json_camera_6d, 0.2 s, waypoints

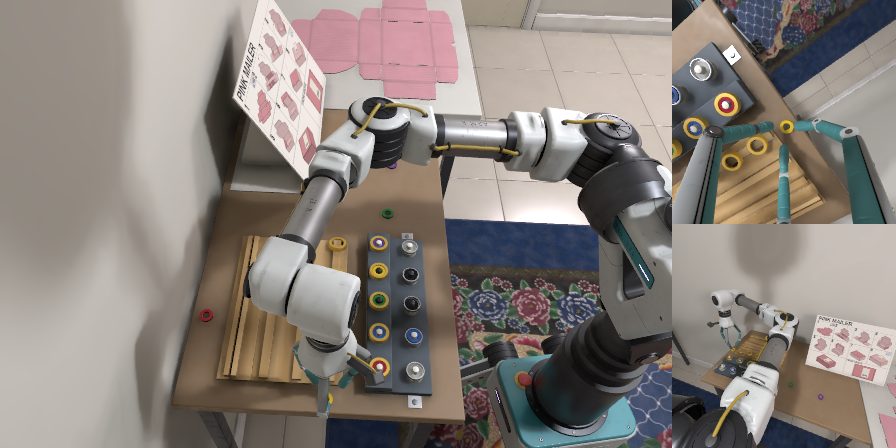R -13 272 882, -1 61 79, -92 30 -24, 36, tips 0 -24 199, 21 12 199, -21 12 199. Camera 907, 2 -62 -79
{"arm": {"position": [-0.013, 0.272, 0.882], "rotation": [0.385, 0.731, -0.564, -0.923, 0.301, -0.240], "gripper": 0.036, "thumb": [0.000, -0.024, 0.199], "index": [0.021, 0.012, 0.199], "middle": [-0.021, 0.012, 0.199]}}

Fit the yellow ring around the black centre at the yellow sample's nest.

{"arm": {"position": [-0.018, 0.279, 0.888], "rotation": [0.404, 0.724, -0.560, -0.915, 0.309, -0.260], "gripper": 0.036, "thumb": [0.000, -0.024, 0.199], "index": [0.020, 0.012, 0.199], "middle": [-0.021, 0.012, 0.199]}}
